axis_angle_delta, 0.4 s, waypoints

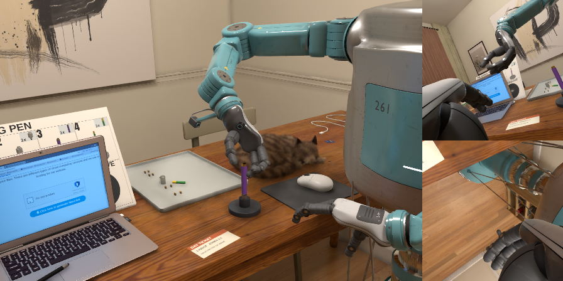R 436 -122 223, 54 78 -32, -77 30 -56, 29, tips 15 25 124, 23 69 125, 6 69 125. L 342 27 114, 12 -66 -74, -61 54 -58, 96, tips 15 12 123, 21 -106 124, 4 -106 125. Base. Camera 823 566 535, -40 -86 -31, -90 43 -4

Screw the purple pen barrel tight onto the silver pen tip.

right position: -2.9 -5.5 0.2; rotation: -0.80 0.28 0.53 30.1; gripper: 2.9; thumb: 0.0 0.0 0.0; middle: 0.0 0.0 0.0
left position: 0.0 0.0 0.0
base: 0.0 0.0 0.0
